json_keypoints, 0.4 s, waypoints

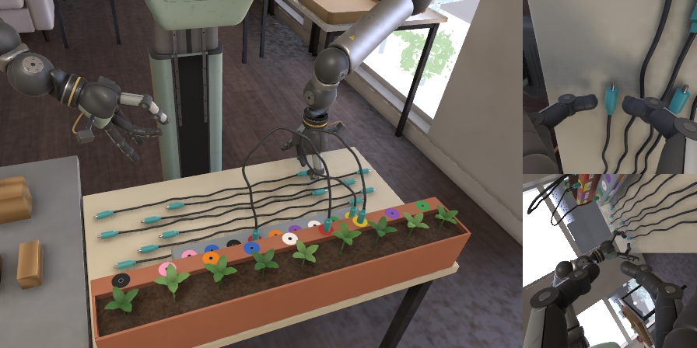R 449 -189 241, 26 86 -45, -39 -33 -86, 23, tips 0 -21 145, 23 102 129, 0 19 147, -23 103 129. L 427 189 15, -1 1 -100, 100 0 -1, 25, tips 0 22 129, 23 -103 129, 0 -20 131, -23 -99 132. Base. Camera 1162 -278 711, -70 32 -64, 36 93 7
{"right": {"points": [418.8, -291.4, 295.1, 457.8, -181.5, 259.8, 441.1, -195.7, 223.0], "thumb": [0.0, -21.1, 144.7], "index": [23.0, 102.4, 128.9], "middle": [0.0, 19.5, 146.8], "ring": [-23.0, 102.6, 128.8]}, "left": {"points": [428.5, 188.7, 135.1, 449.7, 189.4, 14.9, 404.9, 189.5, 15.3], "thumb": [0.0, 22.1, 129.0], "index": [23.0, -102.6, 129.1], "middle": [0.0, -20.3, 130.8], "ring": [-23.0, -99.3, 132.1]}, "base": [0.0, 0.0, 0.000]}

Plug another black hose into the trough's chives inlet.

{"right": {"points": [418.9, -291.5, 295.1, 457.9, -181.6, 259.7, 441.2, -195.8, 223.1], "thumb": [0.0, -21.2, 144.6], "index": [23.0, 101.6, 129.5], "middle": [0.0, 19.2, 146.7], "ring": [-23.0, 102.6, 128.7]}, "left": {"points": [428.3, 188.8, 126.3, 449.9, 189.2, 6.1, 404.9, 189.3, 6.4], "thumb": [0.0, 21.9, 129.0], "index": [23.0, -103.4, 128.7], "middle": [0.0, -20.3, 130.9], "ring": [-23.0, -102.7, 128.8]}, "base": [0.1, -0.1, 0.000]}
